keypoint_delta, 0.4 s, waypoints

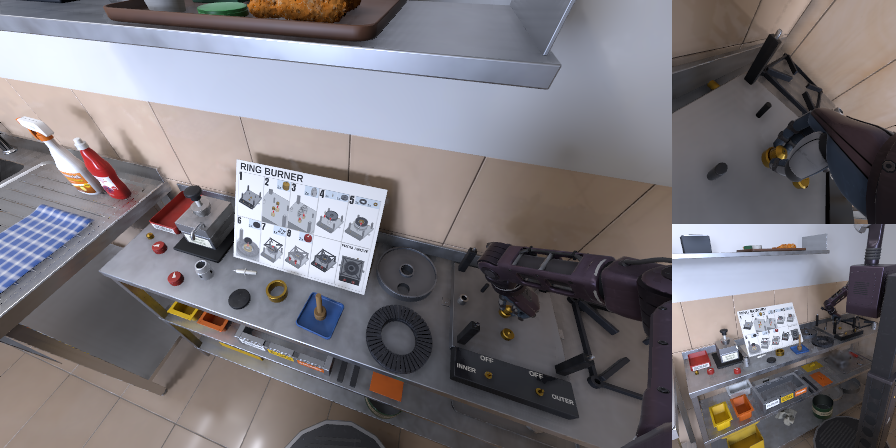R 429 627 285, 0 100 0, 94 0 -35, 12, tips 13 27 104, 21 52 105, 5 51 105, -8 36 47, -18 35 43. Base. Camera 681, 0 74 67, 100 0 0

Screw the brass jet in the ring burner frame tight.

R500500501490499488511499510t500496500i500504500m500504500r500500500l501499501 B500500500
